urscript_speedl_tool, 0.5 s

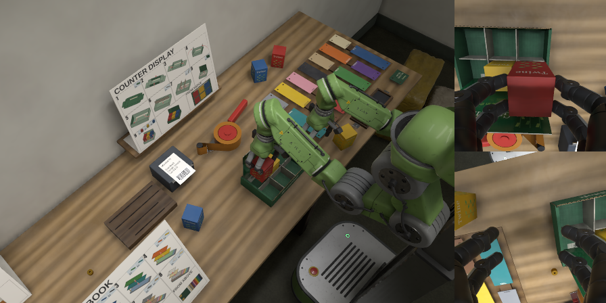R 303 1143 807, -2 100 -1, -79 -2 -61, 76, tips 18 -46 146, 18 46 146, -18 45 146, -18 -45 146. L 109 1104 678, 0 100 -1, -67 0 -74, 50, tips 18 33 146, 18 -32 146, -18 -32 146, -18 33 146. Base. Camera 1272, -1 84 55, 100 1 0

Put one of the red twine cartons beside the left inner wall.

speedl(in_tool([0.051, -0.215, 0.005, 0.00, -0.01, 0.22]), a=5) # right
rq_move(101) # right
set_thumb([0.000, 0.000, 0.000]) # right
set_index([0.000, 0.000, 0.000]) # right
set_middle([0.000, 0.000, 0.000]) # right
set_ring([0.000, 0.000, 0.000]) # right
speedl(in_tool([0.000, -0.001, -0.001, 0.00, 0.00, 0.00]), a=5) # left
rq_move(184) # left
set_thumb([0.000, 0.000, 0.000]) # left
set_index([0.000, 0.000, 0.000]) # left
set_middle([0.000, 0.000, 0.000]) # left
set_ring([0.000, 0.000, 0.000]) # left
set_base([0.000, 0.000, 0.000])
